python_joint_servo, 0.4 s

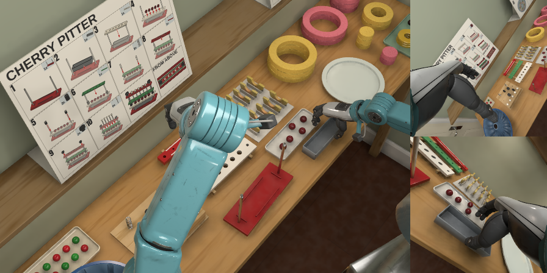R joints 46 37 -54 70 50 -39 8, 590 -258 60, 8 3 -100, 94 33 9, 60, tips 15 10 124, 24 85 126, 6 86 125. L joints 125 54 -61 98 91 -115 44, 389 299 617, 0 0 -100, -100 0 0, 96, tips 15 12 123, 21 -106 124, 4 -106 125. Torso joints 439. Base. Camera -82 532 1383, 51 -28 -82, -48 -88 0
right.servo_j([0.800, 0.647, -0.950, 1.228, 0.872, -0.684, 0.139])
right.gripper.move(0.060)
right.move_thumb(0.015, 0.010, 0.124)
right.move_index(0.024, 0.085, 0.126)
right.move_middle(0.006, 0.086, 0.125)
left.servo_j([2.181, 0.938, -1.069, 1.717, 1.591, -2.012, 0.772])
left.gripper.move(0.096)
left.move_thumb(0.015, 0.012, 0.123)
left.move_index(0.021, -0.106, 0.124)
left.move_middle(0.004, -0.106, 0.125)
torso.move(0.439)
base.move(0.000, 0.000, 0.000)

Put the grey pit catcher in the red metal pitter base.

right.servo_j([0.791, 0.627, -0.954, 1.184, 0.878, -0.652, 0.115])
right.gripper.move(0.064)
right.move_thumb(0.015, 0.007, 0.124)
right.move_index(0.024, 0.087, 0.126)
right.move_middle(0.006, 0.085, 0.125)
